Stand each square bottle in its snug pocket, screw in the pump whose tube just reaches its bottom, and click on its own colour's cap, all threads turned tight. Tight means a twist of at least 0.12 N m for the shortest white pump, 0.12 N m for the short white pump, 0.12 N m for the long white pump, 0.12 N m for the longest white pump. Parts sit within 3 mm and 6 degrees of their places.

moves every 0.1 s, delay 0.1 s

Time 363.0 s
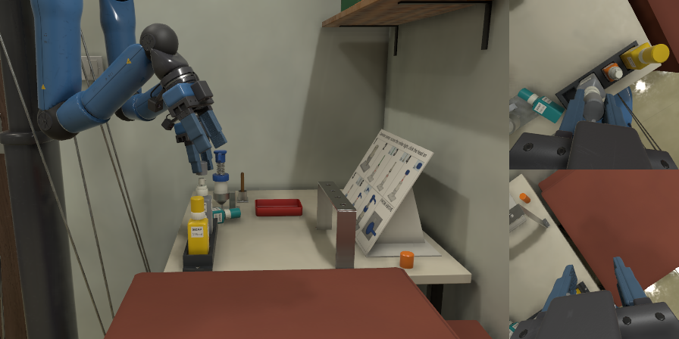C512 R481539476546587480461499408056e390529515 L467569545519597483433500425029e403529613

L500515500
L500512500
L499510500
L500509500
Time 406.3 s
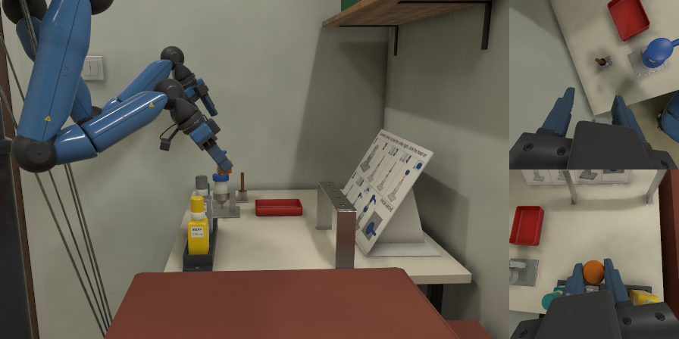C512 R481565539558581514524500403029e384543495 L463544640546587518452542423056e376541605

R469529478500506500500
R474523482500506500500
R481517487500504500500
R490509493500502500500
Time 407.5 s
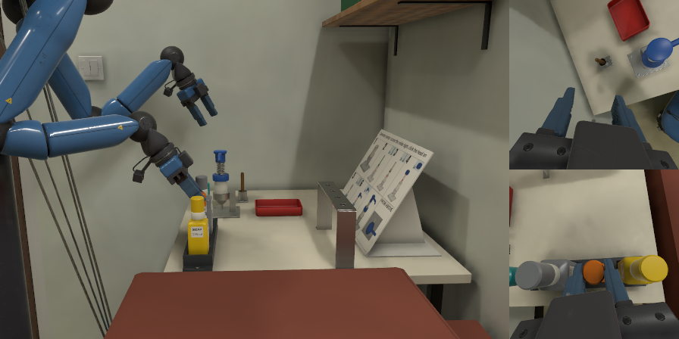C512 R468584530558581508514500401030e367531480 L463544640546587518452542423056e376541605

R499513500
R499510500
R500509500
R501509500
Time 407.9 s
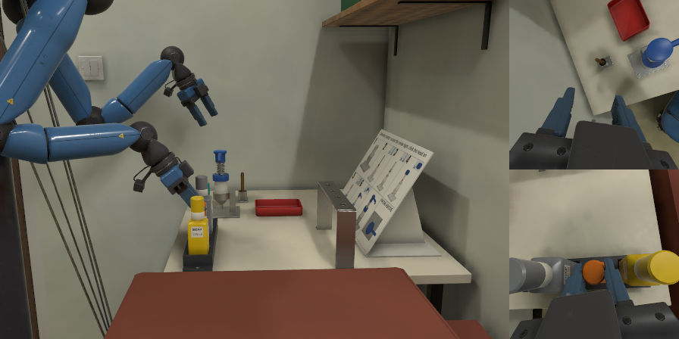C512 R468589530559581508514500401030e368531480 L463544640546587518452542423056e376541605

R501509500
R501510500
R502511500
R501510500
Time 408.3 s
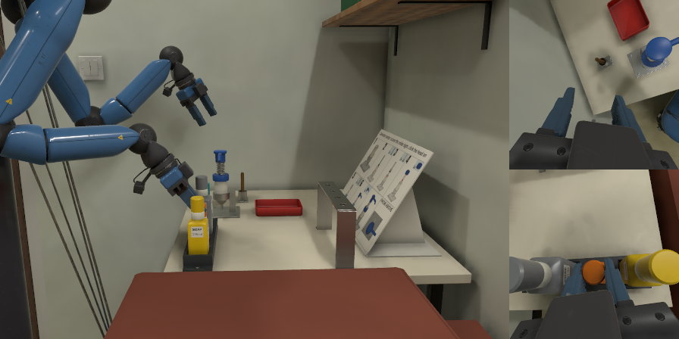C512 R468589530559580508514500401030e368531481 L462544640547587518452542423056e376541605

R500505500
R500500500
R500498500
R500497500
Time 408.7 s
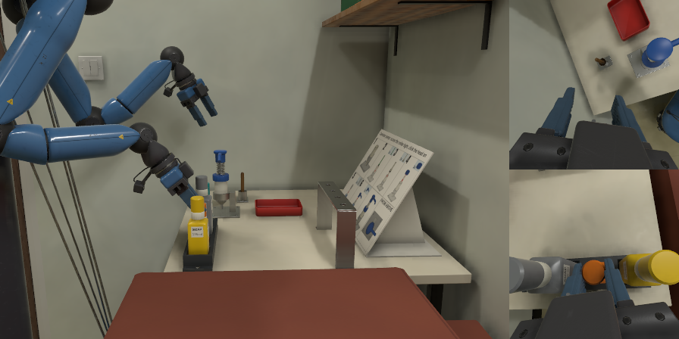C512 R468589530558581508514500401031e368531480 L463544640546587518452542423056e376541605

hold
R500498500
hold
hold
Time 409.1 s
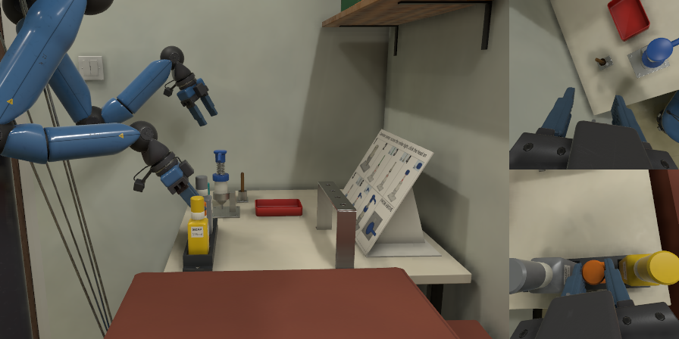C512 R468588530558581508514500401031e368531481 L463544640546587518452542423056e376541605

R500502500
R500504500500500500510
hold
hold
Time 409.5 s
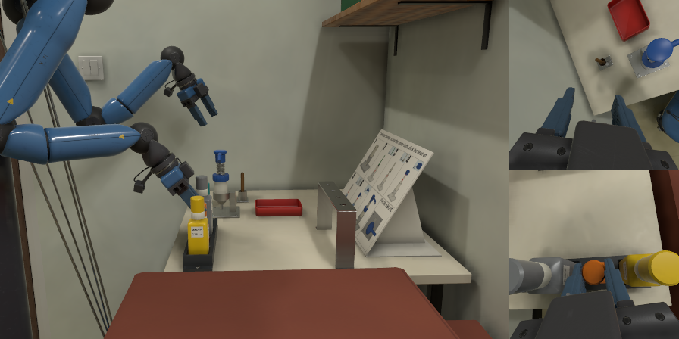C512 R468589530558581508514500401031e368531481 L463544640546587518452542423056e376541605

hold
R499498500
R493490499
R486481498
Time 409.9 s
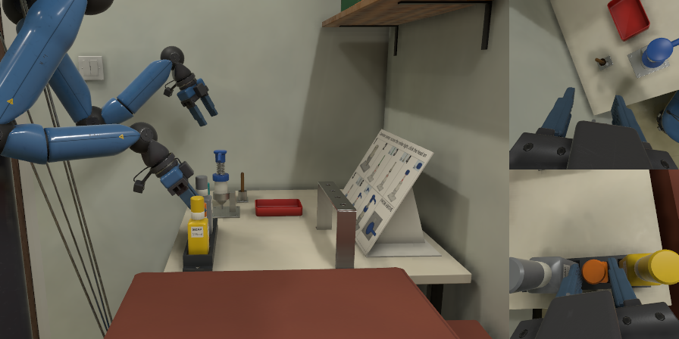C512 R467588530558581508514500401041e368531480 L463544640546587518452542423056e376541605

R482475497
R481473497500500500540
R485477498500500500540
R491483498500500500540
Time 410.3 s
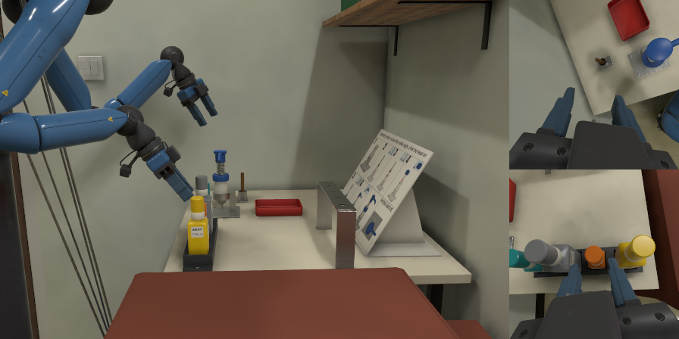C512 R459576528558581508514500401050e370524465 L463544640546587518452542423056e376541605

R496491499500500500540
R499497500500500500529
hold
hold
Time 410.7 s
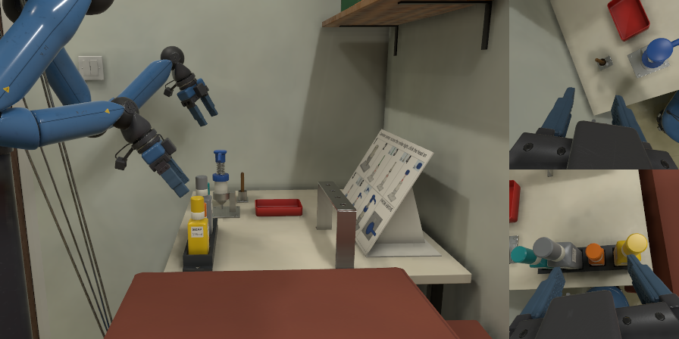C512 R458574528558581508514500401094e371523463 L463544640546587518452542423056e376541605

hold
R500500500
hold
hold
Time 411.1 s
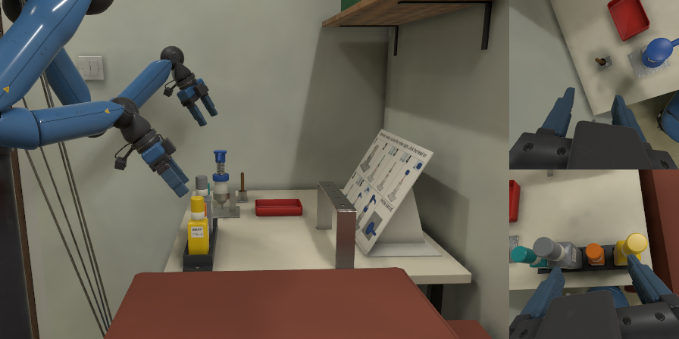C512 R458574528558581508514500401094e371523463 L463544640546587518452542423056e376541605

hold
hold
hold
hold
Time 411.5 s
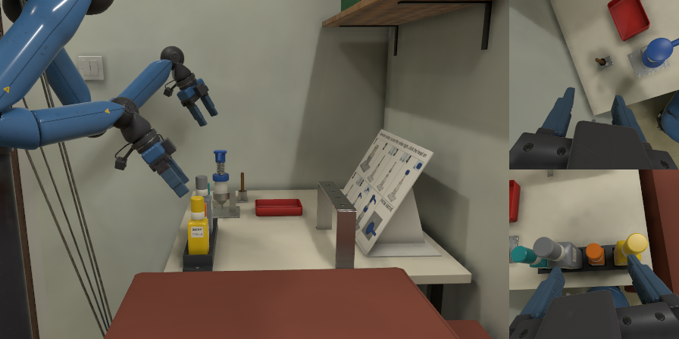C512 R457574528558581508514500401094e371523463 L463544640546587518452542423056e376541605

hold
hold
hold
hold
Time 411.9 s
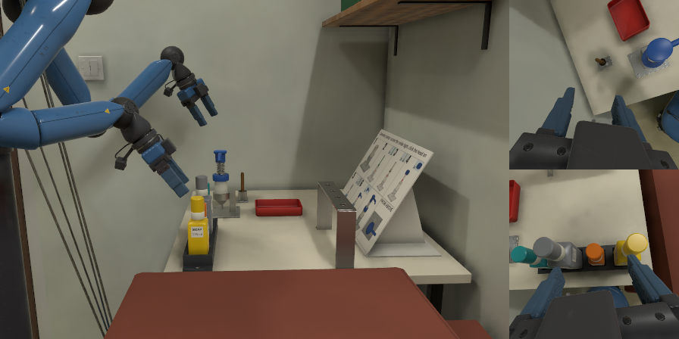C512 R458574528558581508514500401094e371523463 L463544640546587518452542423056e376541605

done
